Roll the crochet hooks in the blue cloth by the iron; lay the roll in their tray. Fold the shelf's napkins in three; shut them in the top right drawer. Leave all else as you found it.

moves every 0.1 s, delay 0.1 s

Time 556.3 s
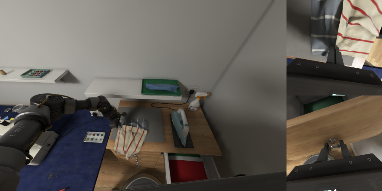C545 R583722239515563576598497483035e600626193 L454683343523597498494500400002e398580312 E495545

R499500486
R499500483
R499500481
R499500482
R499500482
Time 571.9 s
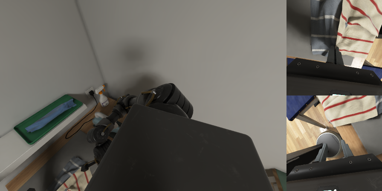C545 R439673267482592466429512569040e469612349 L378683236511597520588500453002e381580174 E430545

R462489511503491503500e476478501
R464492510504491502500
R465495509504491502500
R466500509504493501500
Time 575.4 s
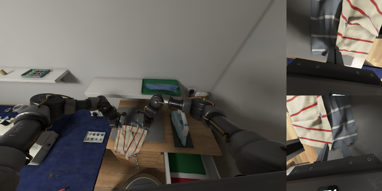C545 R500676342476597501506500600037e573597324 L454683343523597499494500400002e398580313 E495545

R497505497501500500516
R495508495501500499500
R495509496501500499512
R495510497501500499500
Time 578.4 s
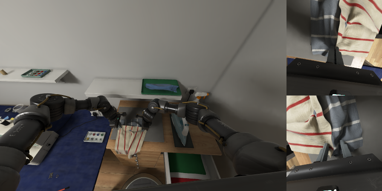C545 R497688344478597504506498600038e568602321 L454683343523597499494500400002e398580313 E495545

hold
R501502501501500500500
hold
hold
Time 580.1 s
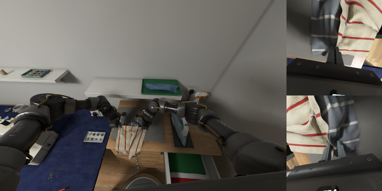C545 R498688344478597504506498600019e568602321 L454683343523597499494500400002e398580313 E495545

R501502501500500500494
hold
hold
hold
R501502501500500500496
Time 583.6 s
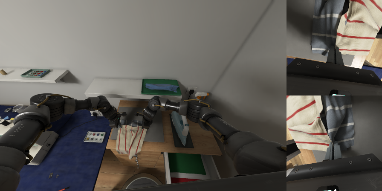C545 R498682342478598502507500600004e570599323 L454682343523597498494500400002e398579313 E495545

R501480495 L498480499
R501476494 L498476498
R501474493 L499473496
R501474492499499500500e505480509 L499473495
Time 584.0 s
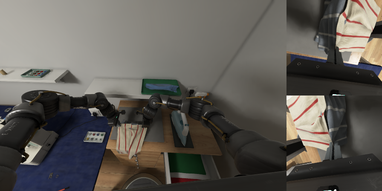C545 R498674340478597502507499600004e571597324 L453674342522597499494500400002e395575313 E495545

R501474490498500500500e505475511 L499474493499501500500
R501474490497500500500e503472512 L500474492498500500500
R501475488497500500500e502472511 L501475490497500500500
R501475487497500500500e503474509 L501475489496500500500
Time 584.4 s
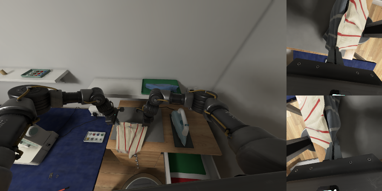C545 R499662336477597499506502600004e573584329 L453662339523597497494498400002e391566313 E495545

R501475486496500500500e502474508 L500475487496500500500
R501475486496500500500e501472508 L501475485496500500500
R501476485496500500500e502472507 L502476484497500500500
R501476484497499500500e501473506 L501476483497500501500
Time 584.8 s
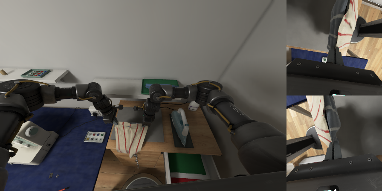C545 R499652330477597495507507600004e574573332 L453652333523597492494493400002e388560312 E495545

R501476484497499500500e501475505 L501476483497500501500
R501476485496500500500e502475504 L502477483496500500500
R502478485496500500500e502476503 L502478483496499500500
R502477484496499500500e503478502 L502478484496499500500
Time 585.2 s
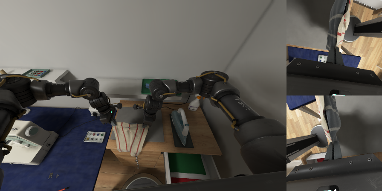C545 R500643324477597491506511599004e575565334 L454643327522597488494489401002e386555312 E495545

R502478483496498500500 L502478483496499500500
R502478483496498500500 L502478482496499500500
R502478484496498500500e503480500 L503478481496499500500
R503479483496499500500e502474501 L503479481496499500500
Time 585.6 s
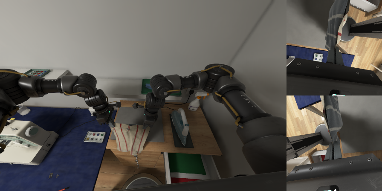C545 R501633316477596485504517599004e576556335 L455633318522596483496483401002e384549310 E495545

R503479483497499500500e503477501 L503479481497499500500
R503480482497499500500e503485500 L503480480497499500500
R503480483496499500500 L503480480496499500500
R503482483496499500500 L503482480496499500500
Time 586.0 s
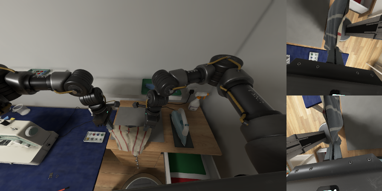C545 R502625310477596481503520598004e576549335 L456625311523595480497480402002e383545309 E495545

R503486486497498500500 L503486484497499500500
R502489490498499500500 L502489488498499500500
R501494495 L501494494
R500498498499500500500
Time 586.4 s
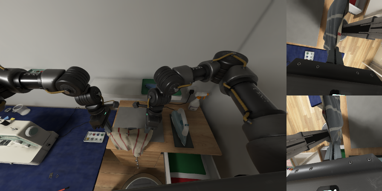C545 R503620305478595477501524597004e577545334 L457620305523595477499476403002e382542309 E495545

L500500500
hold
hold
hold
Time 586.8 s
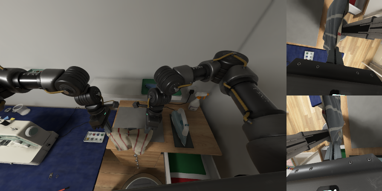C545 R503619305478595477501524597004e577545334 L457620305523594476499476403002e382541308 E495545

hold
hold
hold
hold
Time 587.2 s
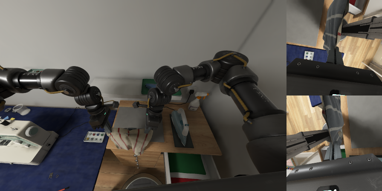C545 R503619305478595477501524597004e577545334 L457620305523594476499476403002e382541308 E495545

hold
hold
R502500496499500500500 L502500495499500500500
R504500491498500500500 L503500491497500500500
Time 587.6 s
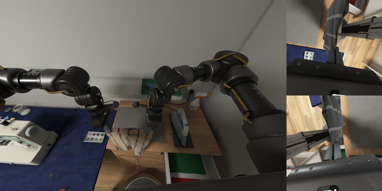C545 R503619304478595476501525597004e577545334 L457620304523594476499475403002e382542308 E495545

R507500486497500501500 L504500487496500500500
R508499483495500500500 L505499484496500500500
R509499482495500500500 L506499482496500500500
R508500483495500500500 L505500482495500500500
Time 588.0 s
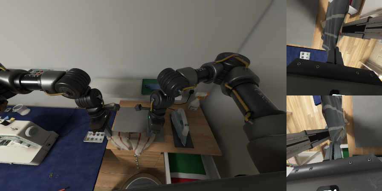C545 R506619298477593471501530595004e580547334 L459619298523593471499470405002e383543309 E495545

R507500486496500500500 L504500485495500500500
R505500489497500500500 L502500490
R503500494498500500500 L501500494
L500500497499500501500
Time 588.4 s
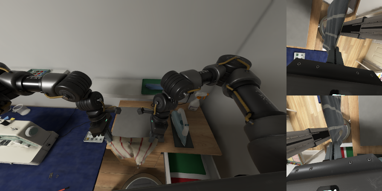C545 R508619293477592467501534594004e582548334 L460619294523591467499466406002e384544310 E495545

hold
hold
hold
L499500500
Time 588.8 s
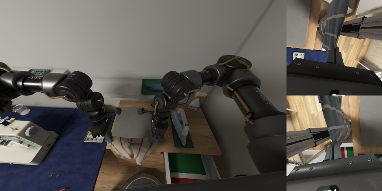C545 R508619293477591467501534594004e582549333 L460619293522591466499465406002e385544310 E495545

hold
hold
hold
hold
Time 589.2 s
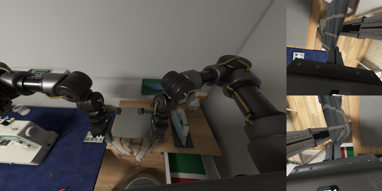C545 R508619293477591467501534594004e582549334 L460619293522591466499465406002e385544310 E495545

hold
hold
hold
hold
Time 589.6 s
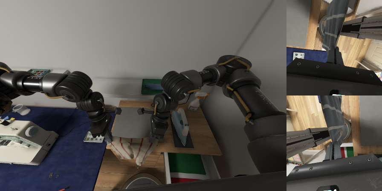C545 R508619293477591467501534594004e582549333 L460619293522591466499465406002e385544310 E495545

hold
hold
hold
hold
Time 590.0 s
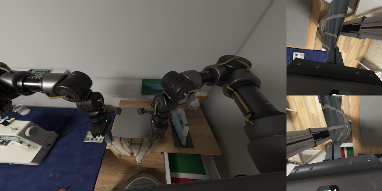C545 R508619293477591467501534594004e582549333 L460619293522591466499465406002e385544310 E495545

hold
hold
hold
hold
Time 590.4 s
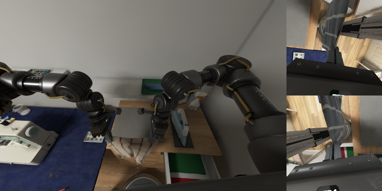C545 R508619293477591467501534594004e582549333 L460619293522591466499465406002e385544310 E495545

hold
hold
hold
hold
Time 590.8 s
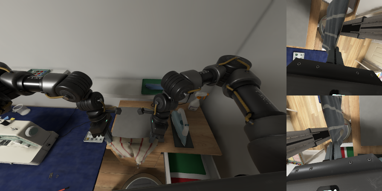C545 R508619293477591467501534594004e582549333 L460619293522591466499465406002e385544310 E495545

hold
hold
hold
hold
hold
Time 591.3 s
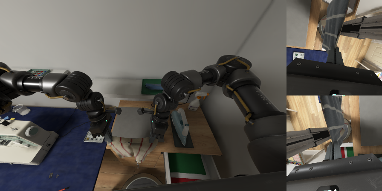C545 R508619293477591467501534594004e582549333 L460619293522591466499465406002e385544310 E495545

hold
hold
hold
hold
R499500505501500500500 L498500506502501500500
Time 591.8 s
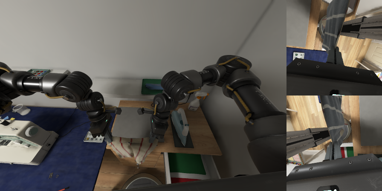C545 R508619293477591467501534594004e582549333 L460619293522591466499465406002e385544310 E495545

R498501510503500499500 L497501512503501500500
R497501516505501499500 L497501519505501500500e501493499
R496502520506502500500 L496502523506501500500
R495503522506502500500 L496502524506502500500
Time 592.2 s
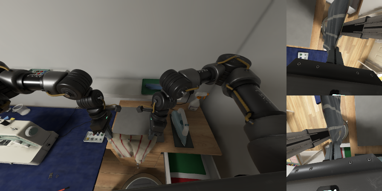C545 R507619298477593472502530595004e581547334 L459619299522593471498470405002e385542310 E495545

R496504522507501500500e495493500 L496504524506502500500
R496504522507501499500 L497505525507501500500
R496504521507502500500 L496505524507501500500
R496505521507502500500 L496505523507502500500
